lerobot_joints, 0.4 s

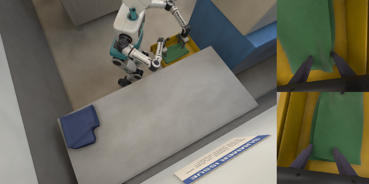R joints 74 14 -100 107 59 -72 54, 380 46 695, 18 19 -97, 70 -72 -1, 68. L joints 74 31 -88 76 76 -81 -90, 538 198 695, 1 4 -100, -70 72 2, 68. Torso joints 259. Base. Camera 420 -951 2154, -11 31 -94, 96 28 -2
{"right_j1.pos": 73.9, "right_j2.pos": 14.5, "right_j3.pos": -99.9, "right_j4.pos": 106.8, "right_j5.pos": 59.1, "right_j6.pos": -71.7, "right_j7.pos": 53.7, "right_grip.pos": 53, "left_j1.pos": 73.7, "left_j2.pos": 31.5, "left_j3.pos": -88.0, "left_j4.pos": 76.3, "left_j5.pos": 76.0, "left_j6.pos": -81.4, "left_j7.pos": -90.1, "left_grip.pos": 53, "t1.pos": 259.2, "forward.pos": 0.0, "left.pos": 0.0, "turn_left.pos": 0.0}

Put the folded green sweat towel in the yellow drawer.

{"right_j1.pos": 74.8, "right_j2.pos": 14.7, "right_j3.pos": -98.9, "right_j4.pos": 107.7, "right_j5.pos": 60.4, "right_j6.pos": -72.7, "right_j7.pos": 53.7, "right_grip.pos": 53, "left_j1.pos": 74.6, "left_j2.pos": 32.1, "left_j3.pos": -87.5, "left_j4.pos": 77.5, "left_j5.pos": 76.5, "left_j6.pos": -82.7, "left_j7.pos": -89.8, "left_grip.pos": 53, "t1.pos": 259.1, "forward.pos": -0.1, "left.pos": 0.0, "turn_left.pos": 0.0}
